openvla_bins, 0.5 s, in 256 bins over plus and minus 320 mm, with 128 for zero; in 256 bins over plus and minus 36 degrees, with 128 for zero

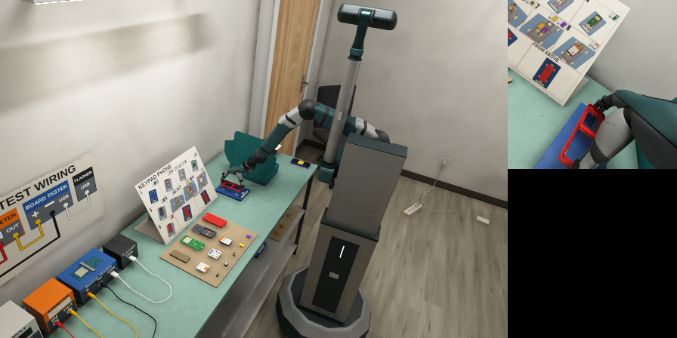R -117 88 1854, -20 89 41, -88 -34 33, 96, tips 15 -17 120, 21 110 122, 4 111 123. Base. Camera 1150, 9 -83 -55

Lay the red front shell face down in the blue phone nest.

128 130 131 128 128 128 255 128 128 128 128 128 128 128 128 128 128 128 128
